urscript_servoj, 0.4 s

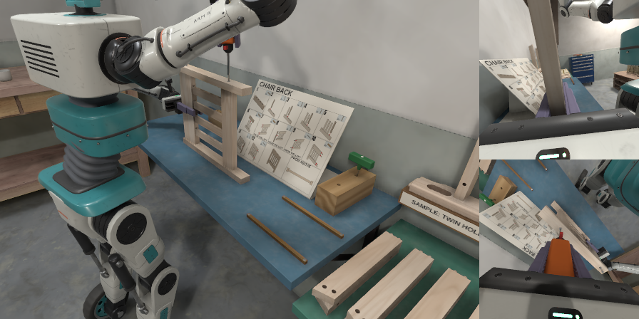R joints 142 60 -96 115 -57 103 -142, 349 -244 435, 21 8 -97, -38 92 -1, 42. L joints 56 36 -87 82 -12 58 -114, 396 -40 162, -25 -97 0, -97 25 0, 20. Torso joints 397. Base. Camera -364 -839 563, 69 54 -49, 62 -79 1
servoj([2.4788, 1.0410, -1.6713, 2.0068, -0.9880, 1.8021, -2.4851]) # right
rq_move(172) # right
servoj([0.9698, 0.6330, -1.5115, 1.4263, -0.2139, 1.0088, -1.9937]) # left
rq_move(215) # left
set_torso([0.397])
set_base([0.000, 0.000, 0.0000])

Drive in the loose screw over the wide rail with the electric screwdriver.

servoj([2.4734, 1.0422, -1.6595, 2.0008, -0.9826, 1.8070, -2.5202]) # right
rq_move(192) # right
servoj([0.9643, 0.6419, -1.5088, 1.4421, -0.2111, 0.9894, -1.9950]) # left
rq_move(255) # left
set_base([0.000, 0.000, -0.0005])
